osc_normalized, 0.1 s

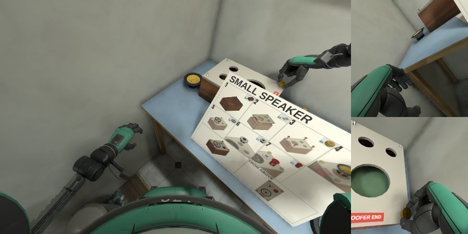R 546 -458 156, -1 -1 -100, 96 28 -1, 12, tips 16 26 125, 15 63 125, 6 44 72, -10 41 65, -21 40 59. L 369 166 -6, 39 -15 -91, -84 35 -41, 46, tips 15 -17 124, 21 -77 125, 4 -77 125, -13 -77 121, -27 -79 109. Base. Head 0 50. Camera 122 -11 528, 56 1 -83, 0 -100 -1

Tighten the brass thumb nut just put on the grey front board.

[0.000, 0.000, 0.000, 0.000, 0.000, 0.000, 0.60, -0.008, -0.005, 0.000, 0.009, 0.007, 0.000, 0.000, 0.000, 0.000, 0.000, 0.000, 0.000, 0.000, 0.000, 0.000, 0.000, 0.000, 0.000, 0.000, 0.000, 0.000, 0.04, 0.000, 0.000, 0.000, 0.000, 0.000, 0.000, 0.000, 0.000, 0.000, 0.000, 0.000, 0.000, 0.000, 0.000, 0.000, 0.000, 0.000, 0.000, 0.000, 0.000]
